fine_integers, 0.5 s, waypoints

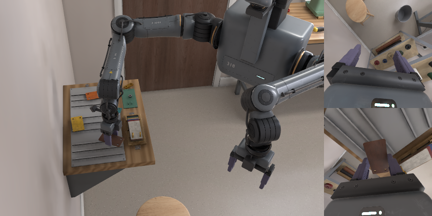R 502 -393 77, 1 -1 -100, -98 -22 -1, 53. L 584 219 413, 0 0 -100, 0 100 0, 94. Base. Camera 1282 328 1331, -60 -37 -71, -56 83 5
50161,-39279,7656,-24521,19628,-150,5317,58415,21940,41256,10,-31403,17,9400,0,0,0

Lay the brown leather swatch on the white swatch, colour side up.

41921,-36967,7841,-15757,27190,19,5019,58384,21875,41200,6,-31400,9,9400,13,19,9
